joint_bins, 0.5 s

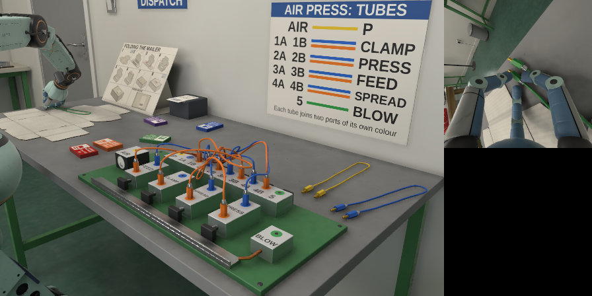R joints -31 76 43 57 44 80, 556 540 4, -1 73 -68, 1 -68 -73, 20, tips 0 -20 147, 15 7 145, -16 7 145. Torso joints 292. Base. Camera -435 -1025 406, 79 51 -34, 54 -84 0

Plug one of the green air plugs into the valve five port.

128 126 131 130 127 126 0 128 129 128 116 121 122 140 121 122 128 128 128 128
